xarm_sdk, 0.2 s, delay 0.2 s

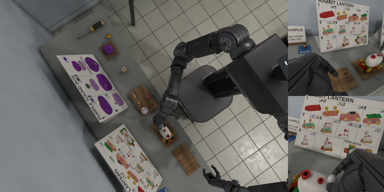R 512 -38 878, 2 52 -85, 100 -4 0, 8, tips 13 25 105, 13 54 105, 5 38 53, -9 35 47, -18 35 43. L 435 286 927, -24 -72 -65, -97 14 20, 21, tips 13 -16 105, 13 -63 106, 5 -36 62, -9 -34 55, -18 -33 50. Base. Camera 559 -168 2058, -5 -7 -100, -82 57 1
right.set_servo_cartesian([511.8, -38.0, 878.1, -179.8, -31.7, 87.6])
right.set_gripper_position(80)
right.move_thumb(12.7, 25.3, 104.6)
right.move_index(13.1, 53.5, 105.5)
right.move_middle(5.4, 37.6, 52.9)
right.move_ring(-8.8, 35.1, 47.0)
right.move_little(-18.4, 34.9, 42.9)
left.set_servo_cartesian([435.0, 285.8, 927.1, 162.7, -46.8, -85.3])
left.set_gripper_position(222)
left.move_thumb(12.8, -15.7, 104.7)
left.move_index(12.6, -62.7, 105.5)
left.move_middle(5.3, -36.2, 61.9)
left.move_ring(-8.8, -34.2, 55.3)
left.move_little(-17.8, -32.9, 49.7)
base.move(0.0, 0.0, 0.0)

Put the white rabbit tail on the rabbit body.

right.set_servo_cartesian([510.6, -40.3, 872.4, -179.2, -31.9, 88.8])
right.set_gripper_position(0)
right.move_thumb(13.6, 35.0, 102.2)
right.move_index(14.7, 44.4, 103.2)
right.move_ring(-9.0, 35.3, 46.9)
right.move_little(-18.0, 34.9, 42.8)
left.set_servo_cartesian([435.1, 285.8, 927.0, 162.7, -46.8, -85.3])
left.move_thumb(12.9, -15.5, 104.7)
left.move_index(12.6, -62.1, 105.5)
left.move_middle(5.3, -36.2, 61.8)
left.move_little(-17.4, -33.0, 49.6)
base.move(0.0, 0.2, 0.0)
